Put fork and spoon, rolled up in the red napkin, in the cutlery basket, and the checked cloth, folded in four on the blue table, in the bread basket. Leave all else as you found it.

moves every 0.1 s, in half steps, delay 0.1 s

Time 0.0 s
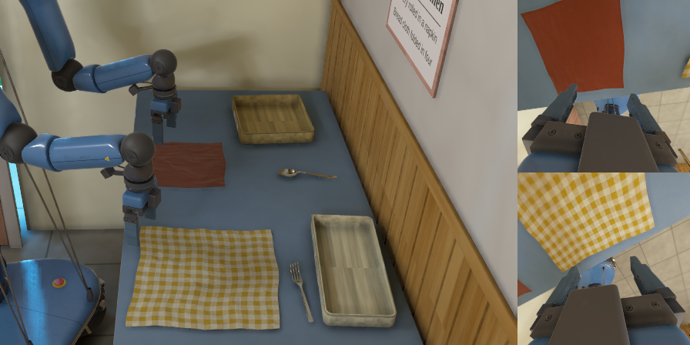C535 R448765557500600500475500403094e373722580 L448767671500600500475500403094e375733693

hold
R505496502500506500500 L510496504498498496500
R514490503500516500481 L526490511498498490481
R526480506500530500500 L550480522498494490500
R541472509500546500460 L576470531497490493460
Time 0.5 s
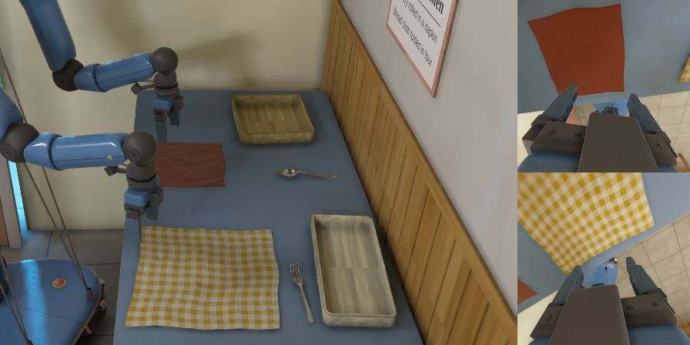C535 R450764558500600500467500406075e374721580 L452766672505600499476500403089e376733693

R550468512500556500461 L591462538498488496460
R552466511500562500500 L597462540500488500469
R550464512500562500500 L595462541502488504500
R548464512500558500500 L595462541502490506500
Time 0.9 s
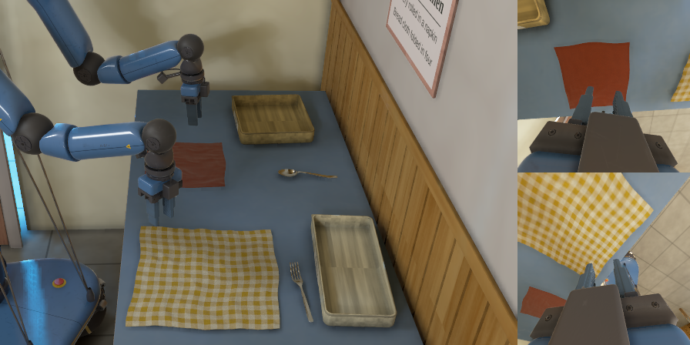C535 R460757560500600500430500429036e383714580 L472758681506600499485499401036e392727693

R550464512500556500500 L597460540502490506500
R552462511499556498500 L600458543500488506500
R553462513499556498500 L600458543500488506500
R551464514502556499500 L597460540501490502500
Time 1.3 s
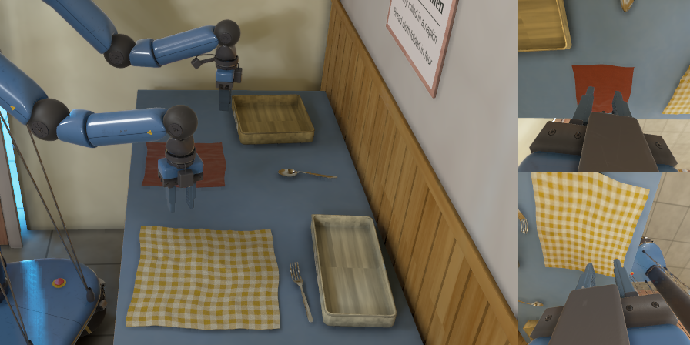C535 R472749563500600499406500465036e394704580 L494749690500600500494500400036e414713695

R541470509502546499500 L579466534501492497500
R528478506500532500500 L555476523501494497500
R514488503500518500500 L529486512499496498500
L510492502
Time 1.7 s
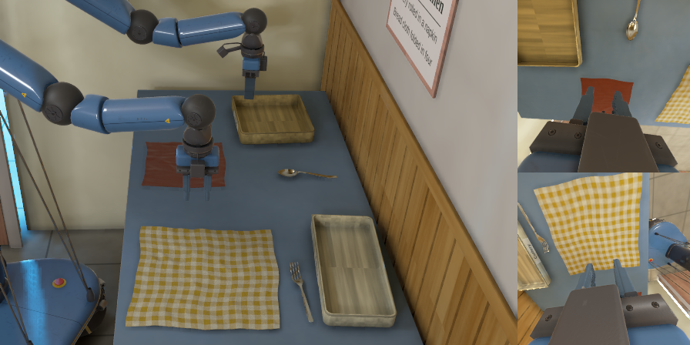C535 R480743565499600500400499495036e402693580 L510743697500600500500500400036e429694698

R498498501499502498500 L500498500
hold
hold
hold
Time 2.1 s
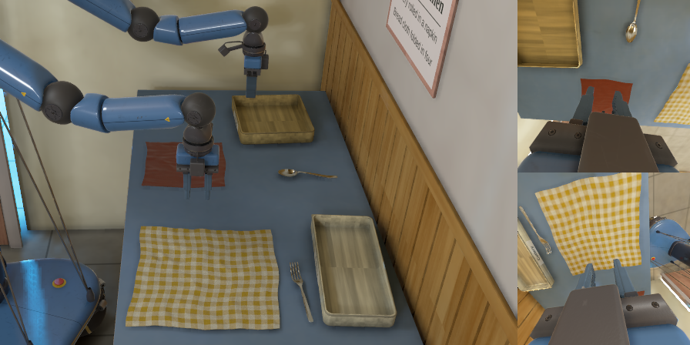C535 R480743565500600500400500497036e402693580 L510743697500600500500500400036e431693698

B503499501
B506497502
B509495503
B512494503
